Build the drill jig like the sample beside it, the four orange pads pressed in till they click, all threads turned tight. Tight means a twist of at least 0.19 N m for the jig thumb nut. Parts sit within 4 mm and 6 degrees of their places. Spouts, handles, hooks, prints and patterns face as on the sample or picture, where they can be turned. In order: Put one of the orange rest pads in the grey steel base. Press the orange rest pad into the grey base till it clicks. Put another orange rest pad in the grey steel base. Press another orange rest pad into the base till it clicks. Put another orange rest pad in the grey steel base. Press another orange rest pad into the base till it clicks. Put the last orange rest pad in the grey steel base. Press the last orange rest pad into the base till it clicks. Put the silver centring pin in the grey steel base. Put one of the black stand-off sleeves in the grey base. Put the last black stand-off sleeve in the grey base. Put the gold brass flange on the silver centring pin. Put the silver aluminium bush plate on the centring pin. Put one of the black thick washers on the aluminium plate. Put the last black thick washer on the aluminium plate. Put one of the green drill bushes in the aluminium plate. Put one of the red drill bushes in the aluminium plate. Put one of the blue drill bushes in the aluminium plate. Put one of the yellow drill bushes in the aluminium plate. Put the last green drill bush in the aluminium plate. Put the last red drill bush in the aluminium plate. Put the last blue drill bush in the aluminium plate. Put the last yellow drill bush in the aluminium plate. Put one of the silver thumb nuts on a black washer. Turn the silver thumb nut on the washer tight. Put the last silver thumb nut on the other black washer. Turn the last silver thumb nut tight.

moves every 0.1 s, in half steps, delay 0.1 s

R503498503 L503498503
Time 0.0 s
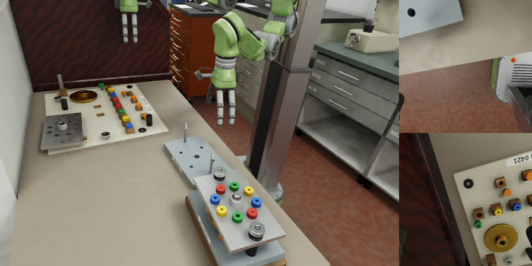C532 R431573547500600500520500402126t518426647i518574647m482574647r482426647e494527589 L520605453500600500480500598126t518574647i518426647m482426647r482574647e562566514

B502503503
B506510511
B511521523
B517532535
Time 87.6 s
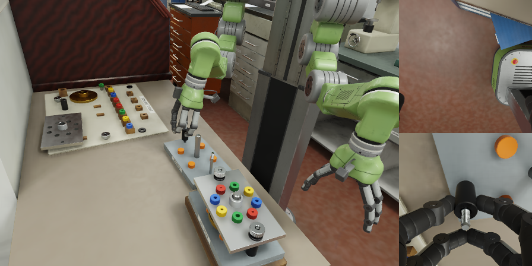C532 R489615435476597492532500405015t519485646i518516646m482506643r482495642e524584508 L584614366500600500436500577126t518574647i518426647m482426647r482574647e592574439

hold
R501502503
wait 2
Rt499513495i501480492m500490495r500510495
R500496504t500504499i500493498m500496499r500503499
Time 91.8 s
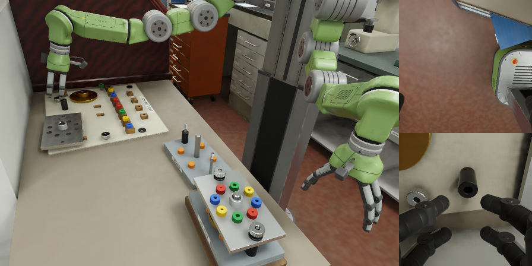C532 R374612484476597492532500405030t519477647i518523647m482523647r482477647e462555514 L584614366500600500436500577126t518574647i518426647m482426647r482574647e592574439

hold
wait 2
R504498500
hold
hold
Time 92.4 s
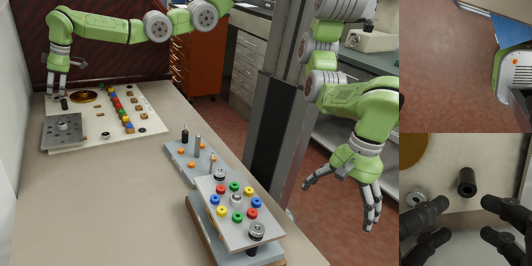C532 R374612484475597492532500405030t519477647i518523647m482523647r482477647e463555514 L584614366500600500436500577126t518574647i518426647m482426647r482574647e592574439

hold
R502508501
R503516499
R504526500
R503528502
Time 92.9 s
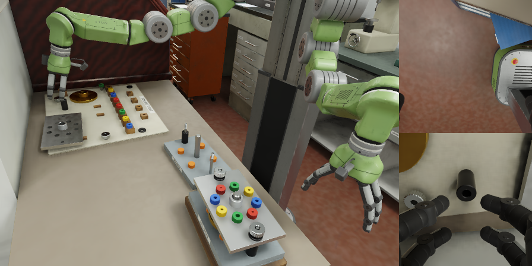C532 R374614484475597492532500405030t519477647i518523647m482523647r482477647e463556514 L584614366500600500436500577126t518574647i518426647m482426647r482574647e592574439

R503526502
R502518501t500503500i500496500m500497500r500503500
R503512502t500505500i500494500m500495500r500505500
R503504502m500495500r500505500
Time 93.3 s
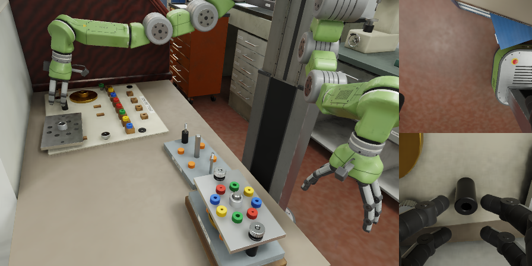C532 R374620484476597492532500405029t519477647i518523647m482523647r482477647e463557514 L584614366500600500436500577126t518574647i518426647m482426647r482574647e592574439

R502500501t500505500i500494500m500494500r500505500
Rt500505500i500494500m500494500r500505500
Rt500502500i500499499r500505500
Rt500506498i500490496m500492497r500508497
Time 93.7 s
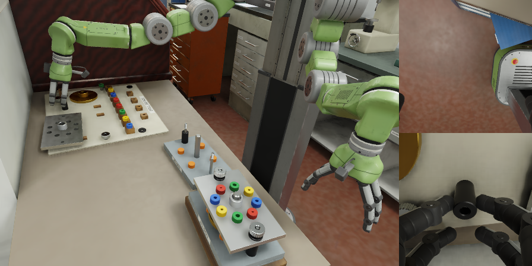C532 R374621484475597492532500405019t519482647i518517648m482516647r482483647e463557514 L584614366500600500436500577126t518574647i518426647m482426647r482574647e592574439

Rt499512494i500481491m500485492r500516492
R502496501t499516492i500474488m500480489r500520489
R503484502t500516493r500516492
R503470502t500517493i500474488m500486494r500513494
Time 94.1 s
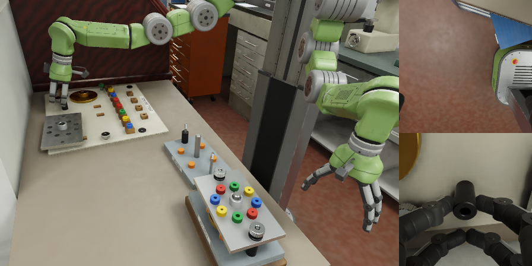C532 R374621484476597492532500405016t518484646i518516646m482506642r482494642e463557514 L584614366500600500436500577126t518574647i518426647m482426647r482574647e592574439

R503464502m500487494
R503468502
R502480501
R502492501
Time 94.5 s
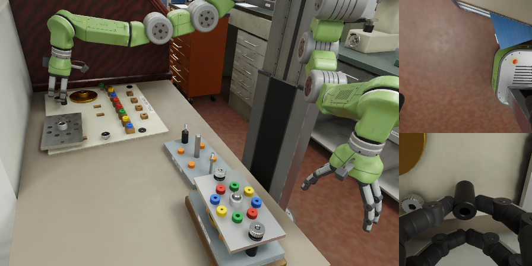C532 R374615484475597492532500405015t518484646i518515646m482505642r482494642e463557514 L584614366500600500436500577126t518574647i518426647m482426647r482574647e592574439

hold
hold
R512488495
R525478489
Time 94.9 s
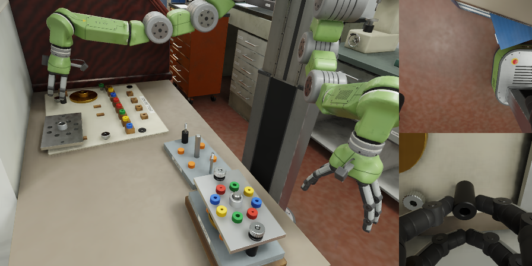C532 R374614484475597492532500405015t518484646i518515646m482505642r482494642e463556514 L584614366500600500436500577126t518574647i518426647m482426647r482574647e592574439

R552474469
R578476455
R594478443
R598480440501498498500
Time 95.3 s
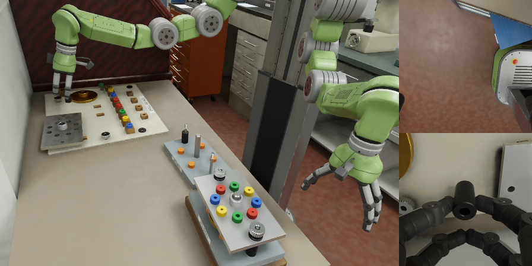C532 R383610478475596492532500405015t518484646i518515646m482505642r482494642e470562513 L584614366500600500436500577126t518574647i518426647m482426647r482574647e592574439

R599484439
R599486439
R599486439
R599486439499498497500i499475489
